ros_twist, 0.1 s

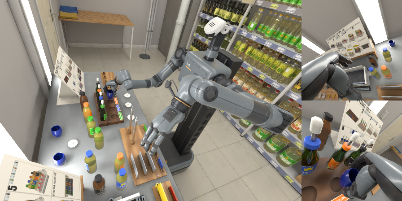R 611 -242 96, 0 -1 -100, 65 -76 1, 49, tips 16 13 123, 26 79 125, 6 78 124, -14 42 56. L 559 377 378, 0 0 -100, -91 -42 0, 96, tips 17 13 122, 29 -106 123, 6 -107 125, -18 -107 121. Base. Camera 769 637 815, -39 -66 -64, -91 37 17

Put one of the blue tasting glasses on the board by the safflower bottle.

right_twist: {linear: {x: 0.012, y: 0.042, z: -0.032}, angular: {x: -0.06, y: -0.03, z: -0.13}}
right_gripper: {position: 0.034}
right_thumb: {thumb_x: 0.000, thumb_y: 0.000, thumb_z: 0.000}
right_index: {index_x: 0.000, index_y: 0.000, index_z: 0.000}
right_middle: {middle_x: 0.000, middle_y: 0.000, middle_z: 0.000}
right_ring: {ring_x: 0.000, ring_y: 0.000, ring_z: 0.000}
left_twist: {linear: {x: 0.000, y: 0.000, z: 0.000}, angular: {x: 0.00, y: 0.00, z: 0.00}}
left_gripper: {position: 0.096}
left_thumb: {thumb_x: 0.000, thumb_y: 0.000, thumb_z: 0.000}
left_index: {index_x: 0.000, index_y: 0.000, index_z: 0.000}
left_middle: {middle_x: 0.000, middle_y: 0.000, middle_z: 0.000}
left_ring: {ring_x: 0.000, ring_y: 0.000, ring_z: 0.000}
cmd_vel: {linear: {x: 0.000, y: 0.000}, angular: {z: 0.00}}
